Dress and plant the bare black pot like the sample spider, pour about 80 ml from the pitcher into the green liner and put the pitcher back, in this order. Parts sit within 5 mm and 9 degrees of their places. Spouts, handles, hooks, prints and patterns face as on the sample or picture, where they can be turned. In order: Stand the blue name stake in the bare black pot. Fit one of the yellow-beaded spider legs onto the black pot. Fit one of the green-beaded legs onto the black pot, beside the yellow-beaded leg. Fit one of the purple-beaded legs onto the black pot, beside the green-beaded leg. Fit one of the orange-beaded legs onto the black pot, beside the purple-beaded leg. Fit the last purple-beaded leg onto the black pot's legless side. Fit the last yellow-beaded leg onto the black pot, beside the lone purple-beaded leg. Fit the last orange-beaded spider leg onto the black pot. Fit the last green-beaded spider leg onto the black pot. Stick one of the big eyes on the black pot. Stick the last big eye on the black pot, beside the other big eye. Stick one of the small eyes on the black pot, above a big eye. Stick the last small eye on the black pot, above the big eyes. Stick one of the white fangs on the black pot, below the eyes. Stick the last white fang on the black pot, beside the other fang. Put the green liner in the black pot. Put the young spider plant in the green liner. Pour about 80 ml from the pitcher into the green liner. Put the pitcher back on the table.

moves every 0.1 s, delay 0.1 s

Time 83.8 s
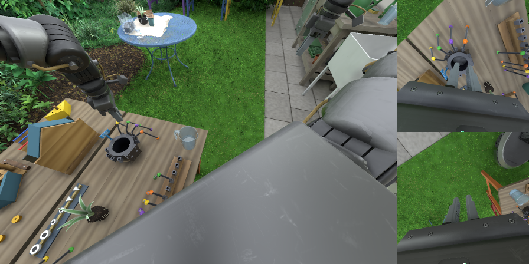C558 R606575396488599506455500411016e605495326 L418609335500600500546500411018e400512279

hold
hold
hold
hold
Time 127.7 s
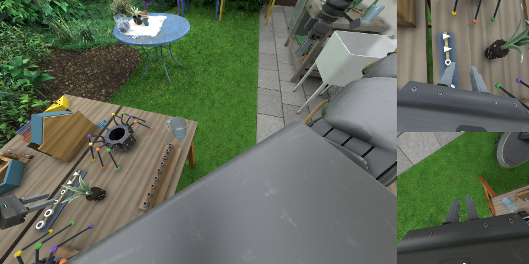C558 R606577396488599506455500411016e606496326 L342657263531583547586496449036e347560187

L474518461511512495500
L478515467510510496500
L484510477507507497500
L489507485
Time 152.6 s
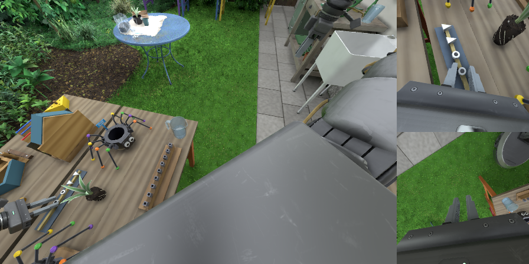C558 R606577396488599506455500411016e606496326 L336673264547571553574500433024e349576202

hold
hold
L500496500
L500491500
L501482501500501501500
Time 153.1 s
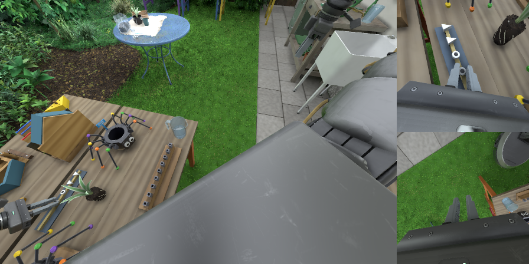C558 R606577396488599506455500411016e606496326 L335673264547571553574500433017e349576202

L503472503499503502500
L505465508499505506500
L509463514499508510500
L513465518499510514500
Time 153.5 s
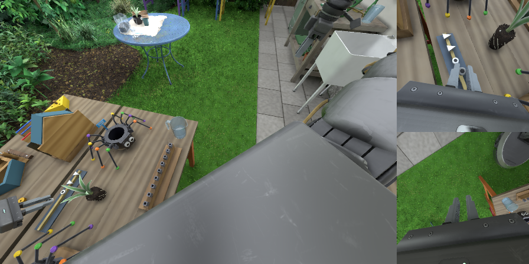C558 R606576396488599506455500411016e606496326 L336663266546573551572503431017e347567199

L517469521499512516500
L520473523499512516500
L523475526499512516500
L526477530500511517500
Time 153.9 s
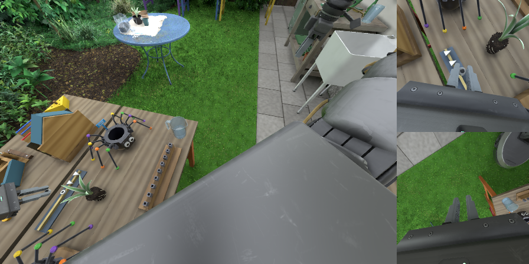C558 R606577396488599506455500411016e606496326 L341652272538581545562514422017e346555198

L529479533500511517500
L533481535501511517500
L536483536501510517500e502482533
L538486537501510517500e503484538
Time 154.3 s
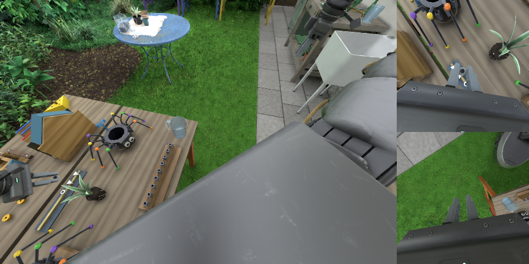C558 R606577396488599506455500411016e606496326 L353642286524589539542527413017e346548205

L540489537502510517500e506487545
L540493537502509517500
L541496537502509517500
L541500537502508517500
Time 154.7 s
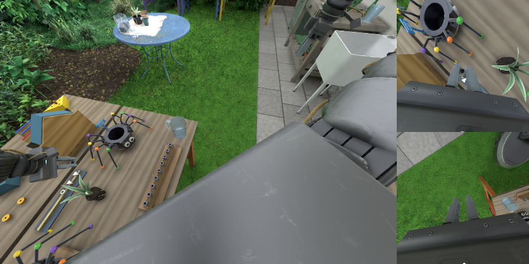C558 R606576396488599506455500411016e606496326 L369637300507592539523537410017e348543221

L542504536502508517500
L542507535503508517500
L542510535503508518500e539501571
L541514533503507518500
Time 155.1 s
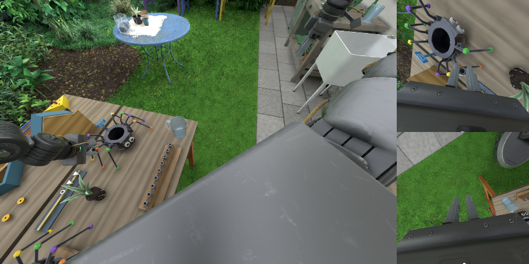C558 R606576396488599506455500411016e606496326 L385638314491590542503542409017e356542246

L539517533503507519500
L536521530503506519500
L533522528503506520500e557530554
L527524524503505520500e555539542
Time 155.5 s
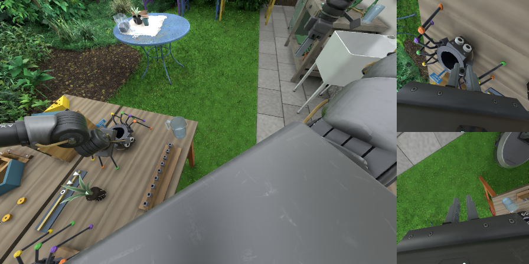C558 R606577396488599506455500411016e606496326 L400645327473584547484544412017e376546272

L523525521503505520500
L517524518503504518500
L512522516502504516500
L505518513502502513500
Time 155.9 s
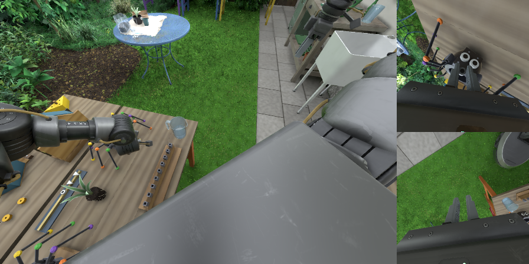C558 R606577396488599506455500411016e606496326 L410655336456573553466541415017e397560286

L500513510501501509500e518520505
L496507506501501504500e504512499
L496503502e497506497
hold
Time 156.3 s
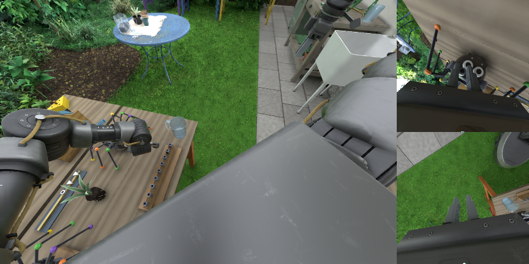C558 R606577396488599506455500411016e605496326 L411660340449566555459537417017e406568289

L500500499500500500500
L500500500
hold
hold
